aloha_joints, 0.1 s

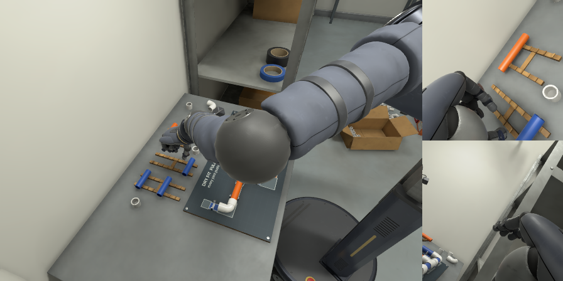R joints -47 39 -19 122 -4 33 13, 258 -102 151, 61 61 -50, 36 35 86, 96, tips 15 -12 123, 21 106 124, 4 106 125, -13 107 122, -28 104 102. L joints 26 85 -65 104 30 -31 65, 440 489 87, -1 6 -100, -99 -16 0, 14, tips 15 -26 124, 15 -67 125, 6 -43 74, -10 -40 66, -21 -39 59. Torso joints 841. Camera -36 718 700, 54 -41 -73, -61 -79 -1
[0.461, 1.491, -1.127, 1.815, 0.520, -0.536, 1.136, 0.14, 0.015, -0.026, 0.124, 0.015, -0.067, 0.125, 0.006, -0.043, 0.074, -0.010, -0.040, 0.066, -0.021, -0.039, 0.059, -0.820, 0.680, -0.325, 2.123, -0.062, 0.579, 0.230, 1.00, 0.015, -0.012, 0.123, 0.021, 0.106, 0.124, 0.004, 0.106, 0.125, -0.013, 0.107, 0.122, -0.028, 0.104, 0.102, 0.841]

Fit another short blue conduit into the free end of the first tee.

[0.486, 1.466, -1.107, 1.657, 0.666, -0.518, 1.087, 0.14, 0.015, -0.026, 0.124, 0.015, -0.067, 0.125, 0.006, -0.043, 0.074, -0.010, -0.040, 0.066, -0.021, -0.039, 0.059, -0.820, 0.680, -0.325, 2.123, -0.062, 0.578, 0.230, 1.00, 0.015, -0.012, 0.123, 0.021, 0.106, 0.124, 0.004, 0.106, 0.125, -0.013, 0.107, 0.122, -0.028, 0.104, 0.102, 0.841]
